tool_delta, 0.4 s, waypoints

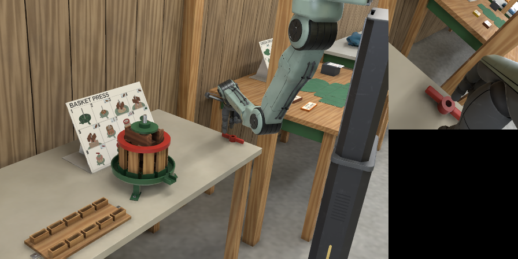R 230 845 1924, -2 100 0, 49 1 87, 31, tips 19 22 149, 20 91 150, 8 52 89, -14 48 80. Base. Camera 930, 3 41 91, 100 -8 0

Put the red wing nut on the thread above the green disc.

R489549522498498515501t500500500i500500500m499500500r500500500 B500500500
